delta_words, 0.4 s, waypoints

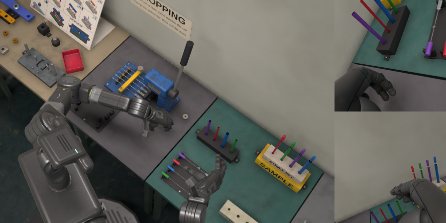R 187 1412 532, -25 55 80, 94 -5 32, 96, tips 15 -12 123, 21 106 124, 4 106 125, -13 107 122, -28 104 102. L 46 1727 808, -9 100 3, -98 -8 -16, 41, tips 15 -19 124, 23 -75 126, 6 -75 125, -10 -41 66, -22 -39 59. Base. Camera 1799, 4 89 46, 100 -5 0

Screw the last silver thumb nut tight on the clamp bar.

R right 1 near 1 tipaway 0 L right 84 down 23 away 36 tipaway 4 ccw 30 tipleft 1t500500500r500500500l500500500 B500500500
